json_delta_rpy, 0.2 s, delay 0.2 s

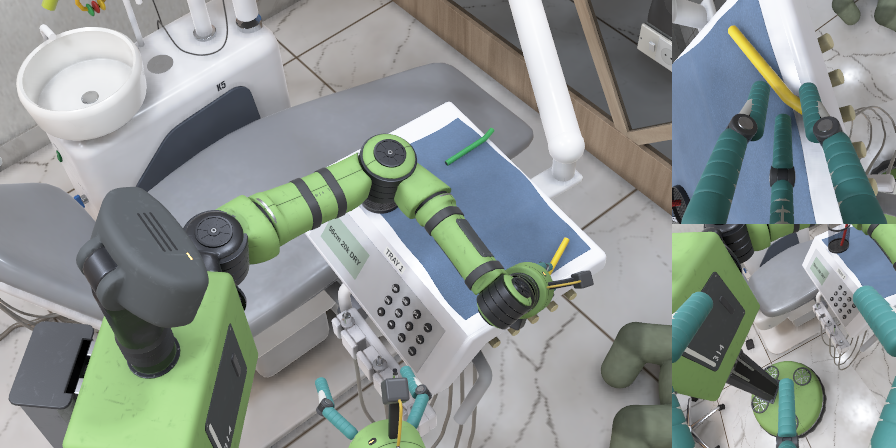R 330 -54 1421, -39 84 -37, 82 50 28, 102. L 552 375 1044, 28 66 -69, 66 -66 -36, 26. Camera 478 -560 2446, -17 58 -80, 98 14 -10

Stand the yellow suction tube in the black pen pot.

{"left": {"position": {"x": 0.0, "y": 0.2, "z": 9.0}, "grip": 0.00}}
